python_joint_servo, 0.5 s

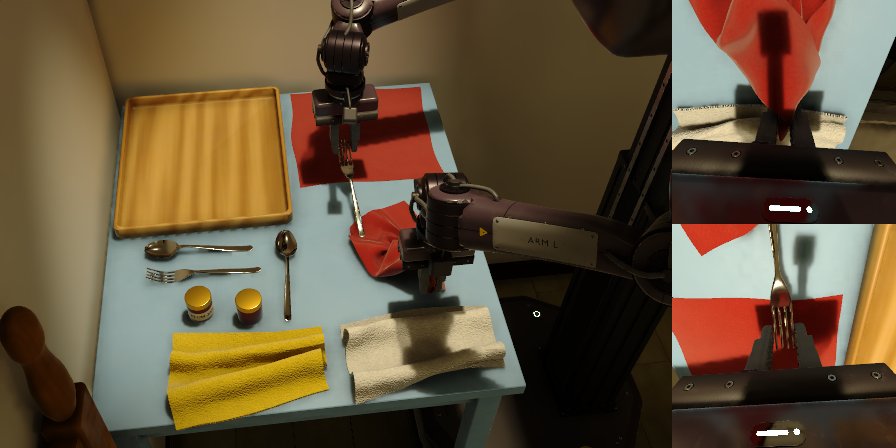R joints 3 18 -11 81 -64 -70 -20, 407 -214 81, 0 0 -100, 100 5 0, 24. L joints 3 25 -44 89 -52 -65 5, 306 100 52, 0 0 -100, -100 0 0, 12. Torso joints 944. Base. Camera 548 809 1039, -8 -65 -75, -99 12 0
right.servo_j([0.055, 0.310, -0.192, 1.413, -1.109, -1.214, -0.352])
right.gripper.move(0.024)
left.servo_j([0.057, 0.432, -0.773, 1.555, -0.902, -1.126, 0.088])
left.gripper.move(0.012)
torso.move(0.944)
base.move(0.000, 0.000, 0.000)

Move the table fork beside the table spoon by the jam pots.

right.servo_j([0.262, 0.182, -0.362, 1.185, -0.929, -1.243, -0.367])
right.gripper.move(0.021)
left.servo_j([0.055, 0.433, -0.774, 1.557, -0.901, -1.126, 0.088])
left.gripper.move(0.009)
